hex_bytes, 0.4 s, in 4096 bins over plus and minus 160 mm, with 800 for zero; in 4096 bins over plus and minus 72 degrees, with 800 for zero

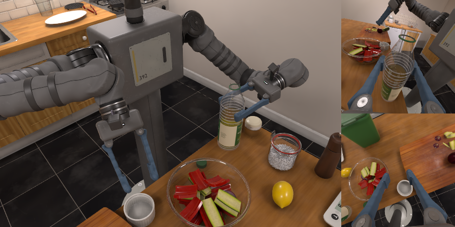R -104 508 384, 28 82 -50, -89 3 -45, 52. L 166 540 682, -89 26 -38, -41 -7 91, 75. Camera 728, -4 63 78, 100 6 0

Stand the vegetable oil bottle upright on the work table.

8008008008008008009437857FB81580780180B6A6
